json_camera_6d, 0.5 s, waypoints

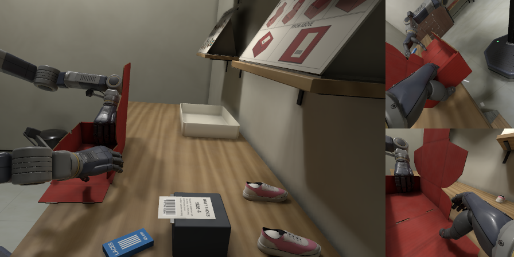R -263 117 716, -14 54 83, 74 -50 45, 69, tips 15 6 124, 21 94 125, 4 87 125, -12 86 122, -28 88 109. L -359 47 1002, -9 96 28, 7 -27 96, 3, tips 17 -42 123, 23 -61 125, 5 -59 124, -13 -56 121, -27 -56 108. Base. Camera 1193, 9 -95 -30
{"right": {"position": [-0.263, 0.117, 0.716], "rotation": [-0.653, -0.682, 0.331, 0.744, -0.496, 0.447], "gripper": 0.069, "thumb": [0.015, 0.006, 0.124], "index": [0.021, 0.094, 0.125], "middle": [0.004, 0.087, 0.125], "ring": [-0.012, 0.086, 0.122], "little": [-0.028, 0.088, 0.109]}, "left": {"position": [-0.359, 0.047, 1.002], "rotation": [-0.994, -0.101, 0.039, 0.066, -0.274, 0.960], "gripper": 0.003, "thumb": [0.017, -0.042, 0.123], "index": [0.023, -0.061, 0.125], "middle": [0.005, -0.059, 0.124], "ring": [-0.013, -0.056, 0.121], "little": [-0.027, -0.056, 0.108]}, "base": [0.000, 0.000, 0.000]}

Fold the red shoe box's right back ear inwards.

{"right": {"position": [-0.303, 0.107, 0.718], "rotation": [-0.593, -0.571, 0.568, 0.804, -0.451, 0.386], "gripper": 0.058, "thumb": [0.015, 0.016, 0.124], "index": [0.021, 0.089, 0.126], "middle": [0.004, 0.084, 0.125], "ring": [-0.012, 0.084, 0.122], "little": [-0.028, 0.086, 0.109]}, "left": {"position": [-0.361, 0.055, 1.006], "rotation": [-0.993, -0.107, 0.042, 0.071, -0.282, 0.957], "gripper": 0.000, "thumb": [0.022, -0.081, 0.098], "index": [0.020, -0.037, 0.115], "middle": [0.005, -0.049, 0.120], "ring": [-0.012, -0.051, 0.119], "little": [-0.027, -0.056, 0.108]}, "base": [0.001, 0.001, 0.000]}
